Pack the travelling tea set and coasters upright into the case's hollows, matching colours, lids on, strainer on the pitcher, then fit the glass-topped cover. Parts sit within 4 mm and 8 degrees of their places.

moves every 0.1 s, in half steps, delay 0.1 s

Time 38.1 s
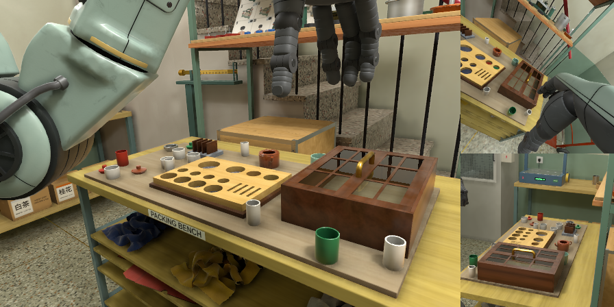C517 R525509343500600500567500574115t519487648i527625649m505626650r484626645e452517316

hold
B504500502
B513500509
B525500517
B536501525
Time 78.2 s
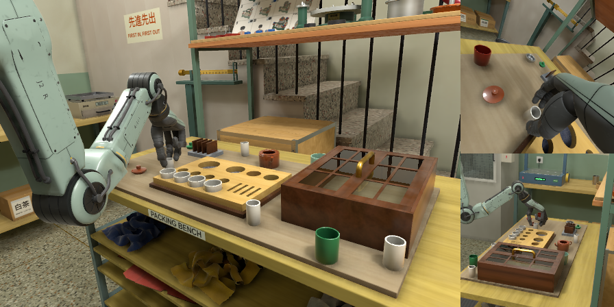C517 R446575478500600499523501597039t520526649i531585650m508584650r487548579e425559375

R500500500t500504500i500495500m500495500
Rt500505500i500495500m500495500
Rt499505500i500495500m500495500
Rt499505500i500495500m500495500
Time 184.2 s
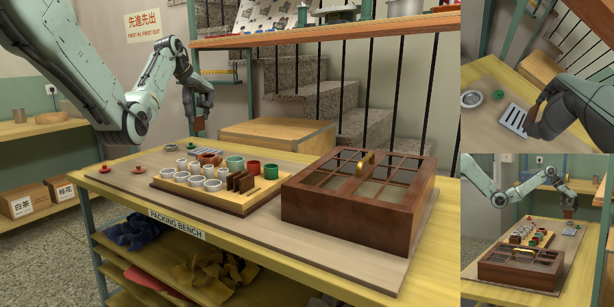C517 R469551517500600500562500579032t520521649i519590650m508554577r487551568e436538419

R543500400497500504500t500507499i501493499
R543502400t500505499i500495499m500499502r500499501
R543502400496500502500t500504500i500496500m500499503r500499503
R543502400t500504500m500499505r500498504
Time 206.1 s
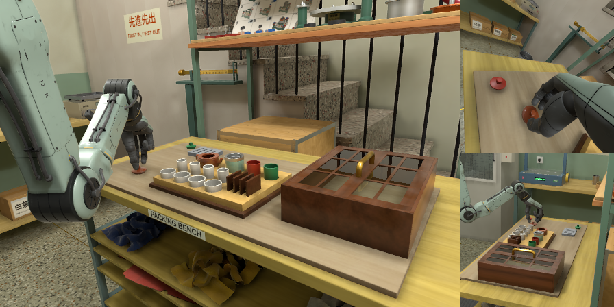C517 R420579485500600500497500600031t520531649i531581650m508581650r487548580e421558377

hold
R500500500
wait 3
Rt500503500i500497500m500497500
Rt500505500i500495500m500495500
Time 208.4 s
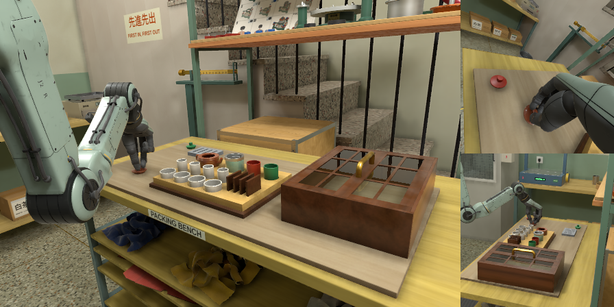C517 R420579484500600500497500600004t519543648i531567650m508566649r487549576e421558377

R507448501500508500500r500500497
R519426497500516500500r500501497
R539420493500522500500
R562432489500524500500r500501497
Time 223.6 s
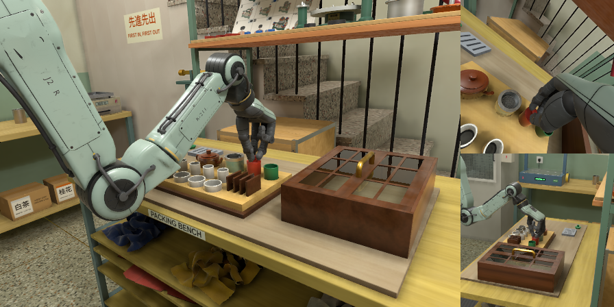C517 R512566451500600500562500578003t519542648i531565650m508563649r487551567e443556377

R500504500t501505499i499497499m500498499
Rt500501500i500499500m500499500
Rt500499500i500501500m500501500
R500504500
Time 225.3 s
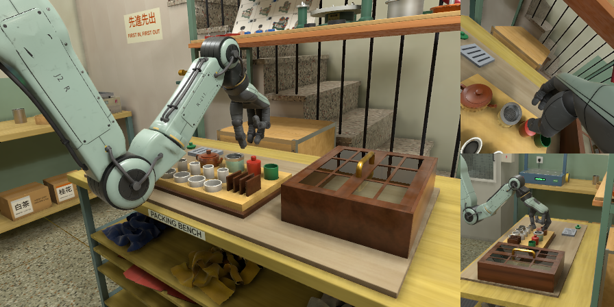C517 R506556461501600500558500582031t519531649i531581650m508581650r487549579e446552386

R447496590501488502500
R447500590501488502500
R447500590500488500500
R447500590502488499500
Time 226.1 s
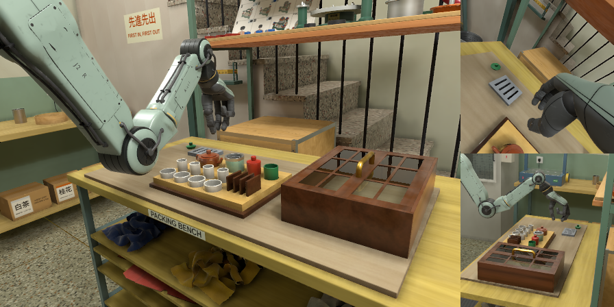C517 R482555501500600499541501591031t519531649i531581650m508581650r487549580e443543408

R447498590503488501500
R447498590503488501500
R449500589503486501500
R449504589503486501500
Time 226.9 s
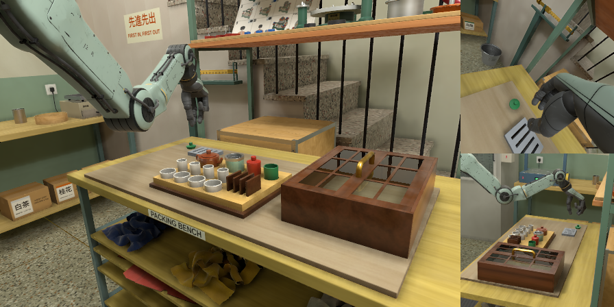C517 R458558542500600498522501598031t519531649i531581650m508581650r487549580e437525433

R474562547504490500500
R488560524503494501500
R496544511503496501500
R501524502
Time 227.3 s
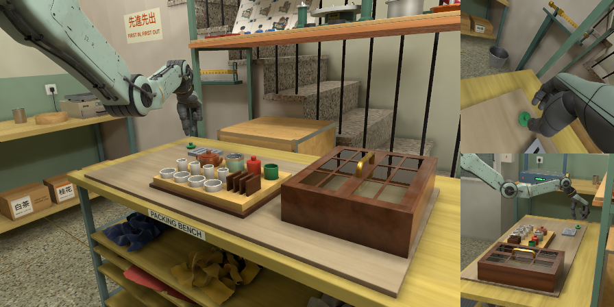C517 R453570551500600499515501599031t519531649i531581650m508581650r487549580e436521437

R502508499
hold
hold
R505510497t500503500i500497500m501497500
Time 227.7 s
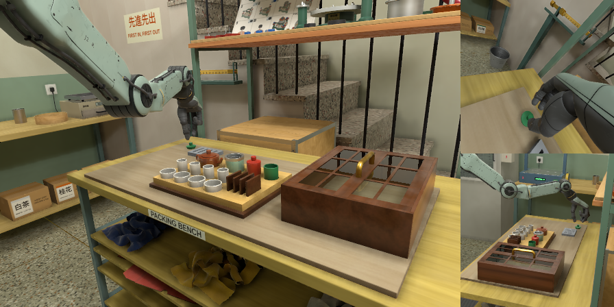C517 R453572551500600500515500599031t519531649i531581650m508581650r487549580e436521436

R507518496t500505500i500495500m501496500
R505522497m500495500
R502522499t500504500i500495500m500495500
R502524499t500504500i500495500m500495500
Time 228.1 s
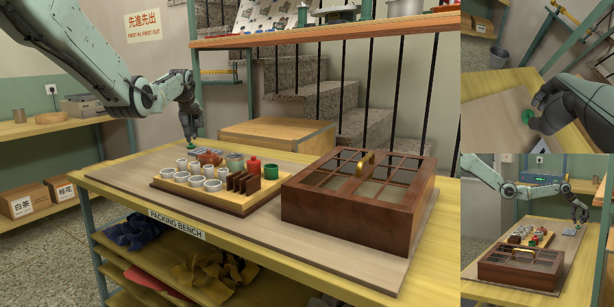C517 R454576550500600500515500599022t519536649i531577650m508577650r487549580e437522435

R500520500t500504500i500495500m500495500
R500512500t500504500i500495500m500495500
Rt500504500i500495500m500495500
Rt500504500i500495500m500495500
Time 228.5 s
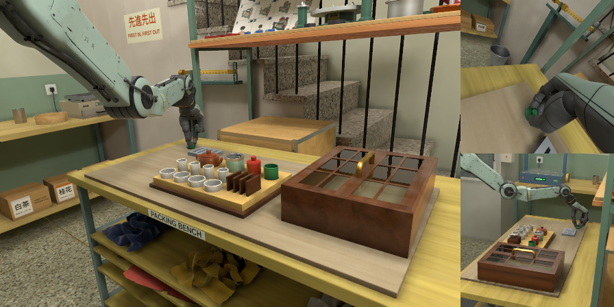C517 R454580550500600500515500599012t519540649i531571650m508571650r487549580e437522435

Rt500505500i500495500m500495500
Rt500500499m500495500
Ri500500499m500495500
Rt500506498i499497499m500499499r500500499
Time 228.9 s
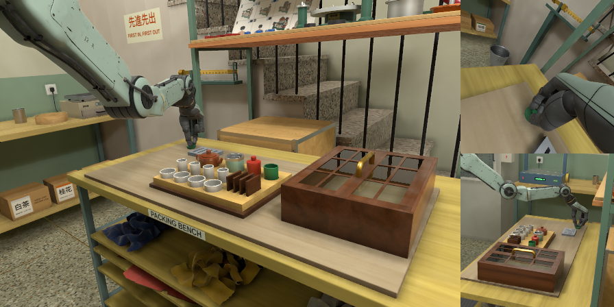C517 R454580550500600500515500599007t519540649i531567651m508565650r487549580e437522435

R500498500t501512498i499497499m500500499r500500497
R499482498t501512498i499496499r500500496
R501460497500502500500t501509498i499495498m499498498
R507434492500506500500t501507498i499494498m499496498r500500497
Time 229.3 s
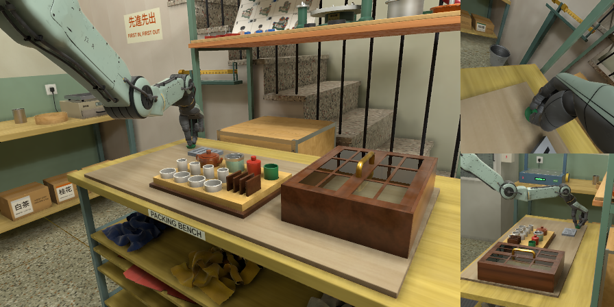C517 R454576550500600500516500599005t519543649i531568650m508567650r487549576e437522435

R512416480500510500500t501507498r500500497
R523416461500512500500t501508498r500500497
R536430443498512501500t501509497i499493498r500500497
R547452429498512501500t501510497m500497499r500501497
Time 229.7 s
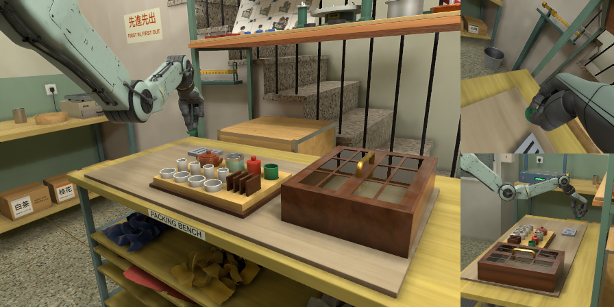C517 R458560544500600501523499597004t519543649i531567650m508565649r487549573e438527431

R554474416497514499500i498493497r500501497
R558490410497514499500r500501497
R557498408498512501500t502510497r500501497
R557502408498512501500
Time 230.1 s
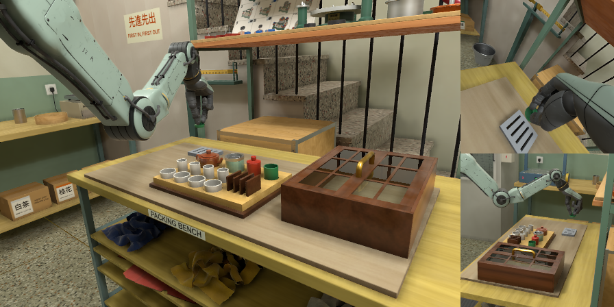C517 R470554526500600501532499595003t519544649i531567650m508565649r487550569e441536419

R559502409498514501500
R559502409496514500500r500501499
R557502408496512500500
R557502408498512501500
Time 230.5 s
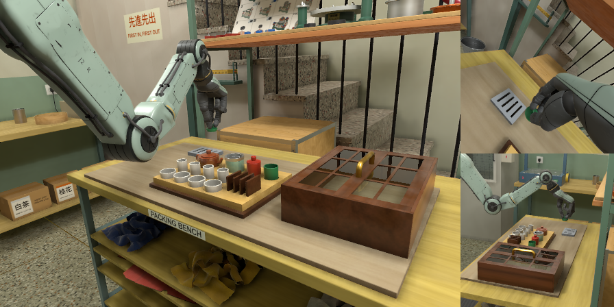C517 R482554505500600501542499591003t519544649i531567650m508565649r487551568e444544408

R558502410498514501500
R559502409497514499500
R559500409497514499500
R557500408498514501500
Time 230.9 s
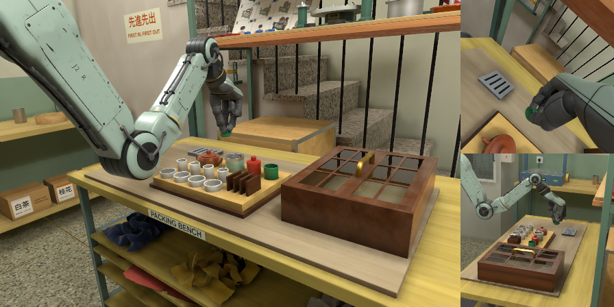C517 R495554485500600501551499586003t519544649i531567650m508565649r487551567e447549397

R557502408498512501500
R557502408497512499500
R558502410499514498500
R558504410498514501500
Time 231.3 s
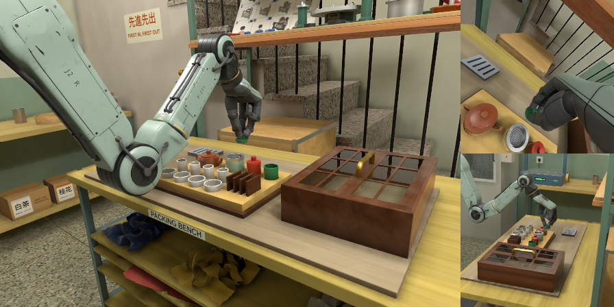C517 R507554465500600501559499581003t519544649i531567650m508565649r487551567e448552387

R556508411498512501500
R551516420499512498500
R545524430499512498500
R528532454
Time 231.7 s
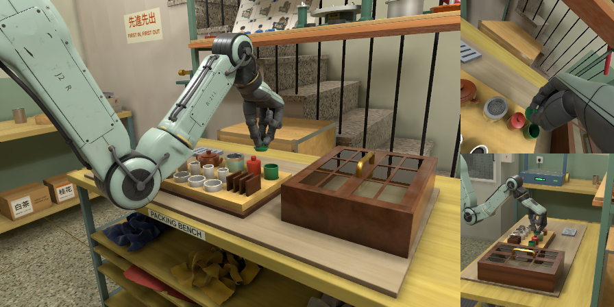C517 R519557446500600501567499574003t519544649i531567650m508565649r487551567e449554378

R512532480498504501500t503509497i498492497
R504520494
hold
R500500500499500498500
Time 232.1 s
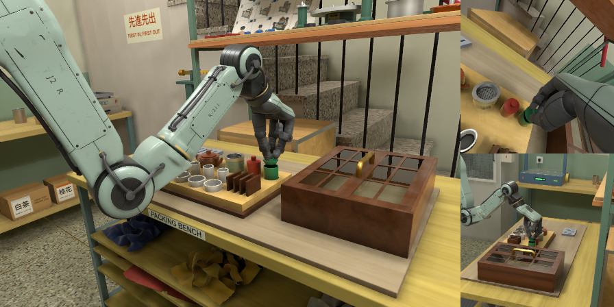C517 R522563442499600500569500573004t519543648i531567650m508565649r487551567e447555376

Rt502507499i499493498m500499500
R501500502498500501500
R501502502492500506500
R502504504488500511500
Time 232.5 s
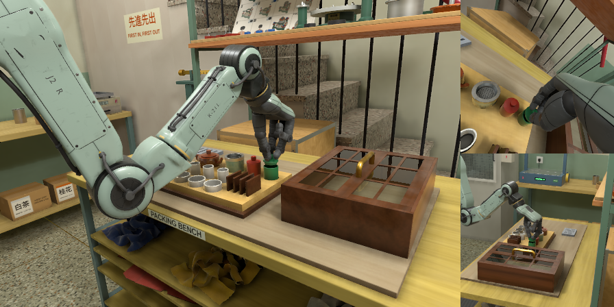C517 R522563442499600499569502573004t519543649i531567650m508565650r487551567e449554377

R502506504491500509500
R501506502
R498506501502500499500
R500504500504500495500
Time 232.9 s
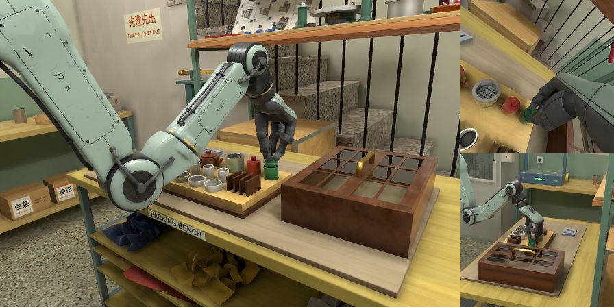C517 R522564442494600494569509572004t519543649i531567650m508565650r487551567e451553379

R500502500506500495500
R500502500507500492500
R499502498509500491500
R495504496508500494500
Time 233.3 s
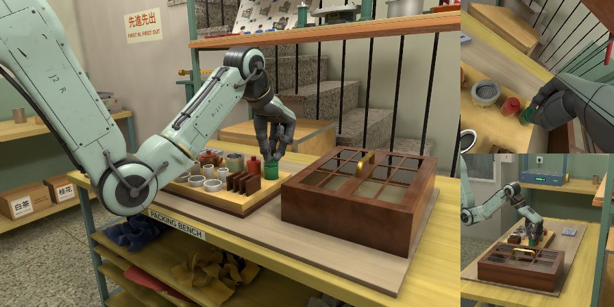C517 R523565442499600499569502573004t519543649i531567650m508565650r487551567e447555376

R496510497504500498500t503508497
R500516500498500501500m500499499
Rt503509497i498493497
hold
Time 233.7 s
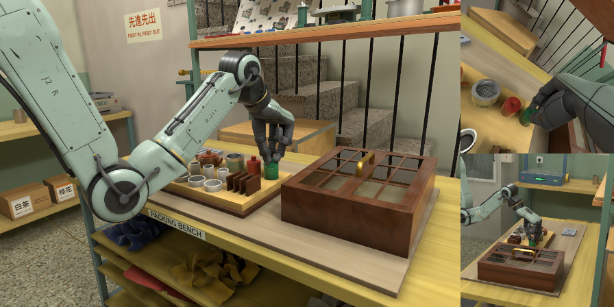C517 R522566442501600501569499573004t519543649i531566650m508565649r487551567e445555375

Rt503510497
hold
R500508500
R500514500
R500520500
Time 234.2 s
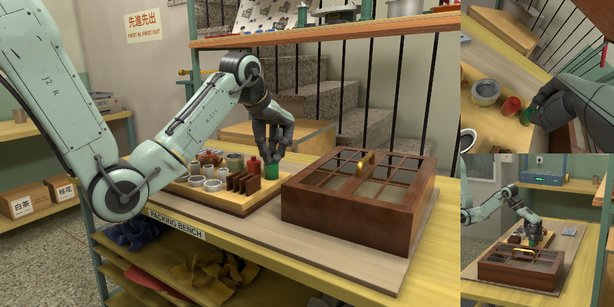C517 R522566442501600501569499573004t519543648i531567650m508565649r487551567e445555375

R499522498
R499526498
R500528500497500504500t501511497i499495499m500497499
hold
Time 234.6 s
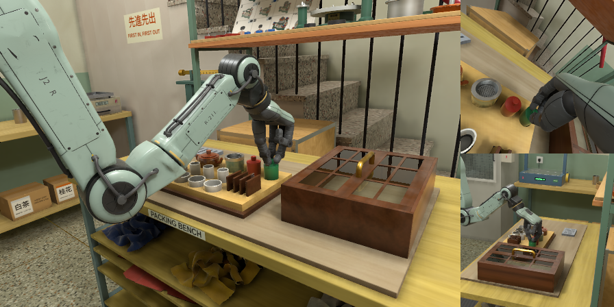C517 R522566442502600502569498573004t519543648i531566650m508565649r487551567e445555375

hold
hold
R499522498
R499514498
R499508498
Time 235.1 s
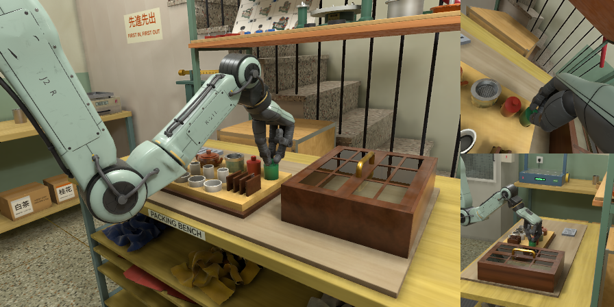C517 R522566442501600502569498573003t519543649i531566650m508564649r487551567e445556375

R499504498
R498498501
R498494501
R500492500
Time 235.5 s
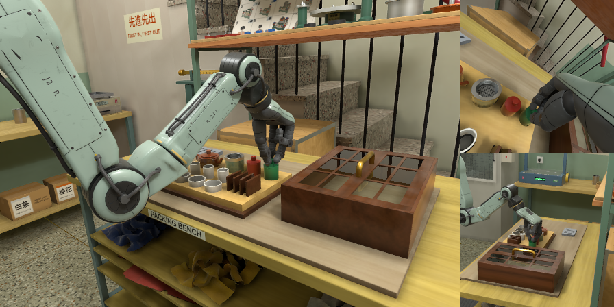C517 R522566442500600501569499573003t519543649i531567650m508565649r487551567e446555375

R500492500
R500494500
hold
hold
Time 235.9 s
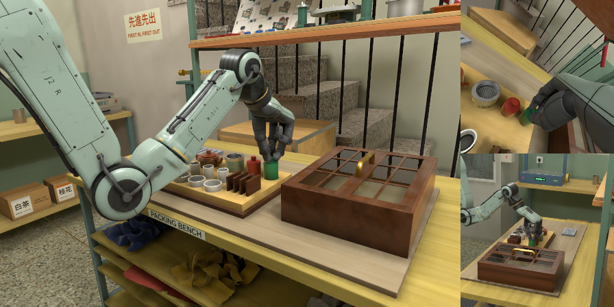C517 R522564442500600500569500573003t519543649i531567650m508565649r487551567e446555376

Ri498493497
hold
R500504500
R500508500
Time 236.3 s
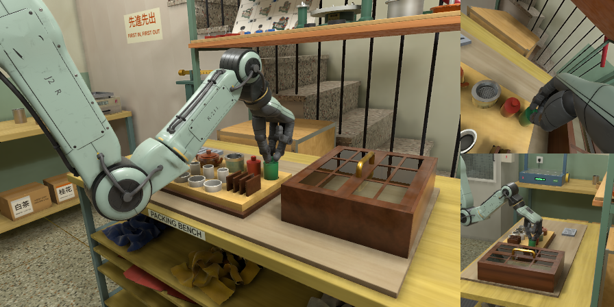C517 R522565442500600500569500573003t519543649i531567650m508565649r487551567e446555376

R499510498
R499506498
R500502500
hold
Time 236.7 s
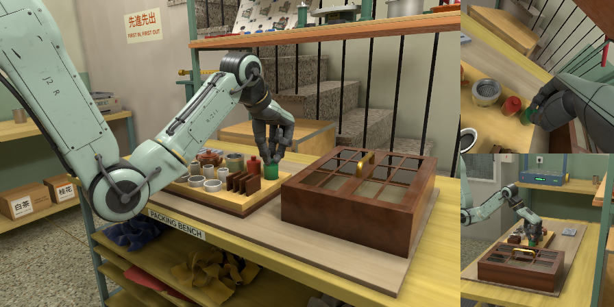C517 R522566442500600500569500573003t519543649i531567650m508565649r487551567e446555375

hold
R500502500
Rt501507498i499495499
Rt500502499i500498499m500499499
R500504500t500499500i500501500m500501500
hold
Ri500502500m500502500
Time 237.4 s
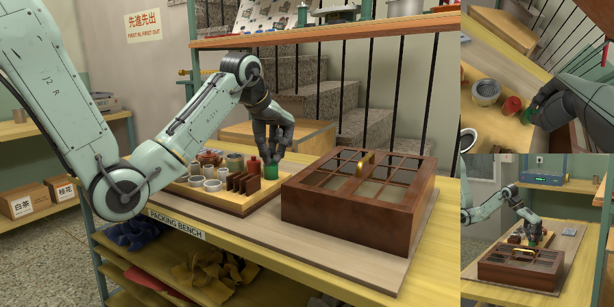C517 R522566442500600500569500573006t519542649i531567650m508565649r487551567e446555375

Rt500499500i500502500
Rt500497500i500504500m500504500
Rt501493500i500509500m500511501r500499503
Rt501491500i500513500m500516501r500497507
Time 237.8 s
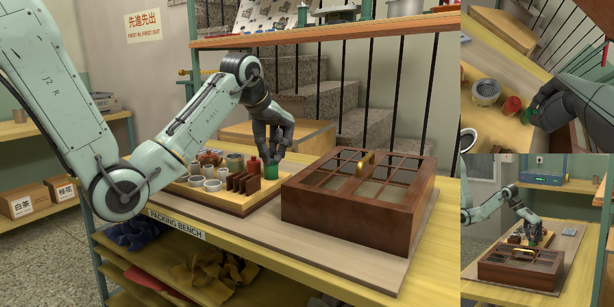C517 R522566442500600500569500573012t519539649i531571650m508569649r487551568e445555375

Rt501490500i500516500m500518501r500497508
Ri500508500r500498508
Rt500497500i500502500m500503500r500500506
R500498500m500498500
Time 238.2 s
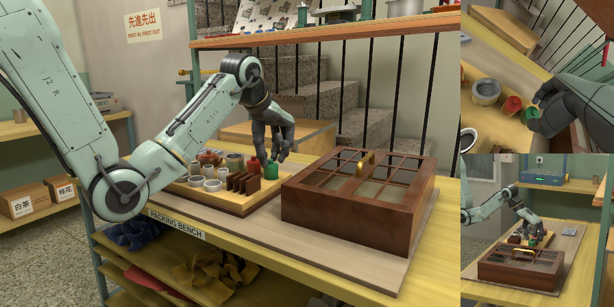C517 R522566442500600500569500573037t519530649i531584650m508586650r487548578e445555375

R500488500m500496500e501490502
R500474500r500500501e501474502
R500460500e501462502
R500454500e503458501
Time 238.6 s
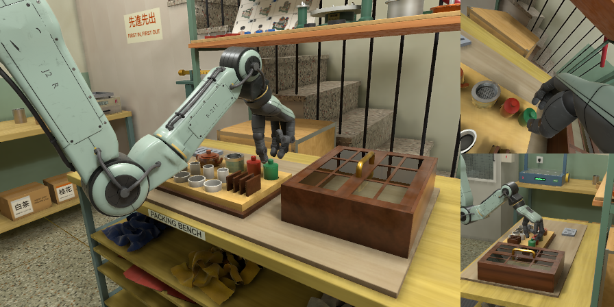C517 R522561442500600500569500573034t519530649i531583650m508582650r487548580e446550375

R500458500e501458502
R500470500e496462497
R500486500e496478497
hold
